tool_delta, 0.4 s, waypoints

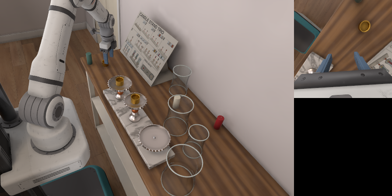R -174 735 1057, 0 100 0, 28 0 96, 62. Base. Camera 865, 4 70 71, 100 -6 0

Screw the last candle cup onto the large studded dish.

R572592564500500461500
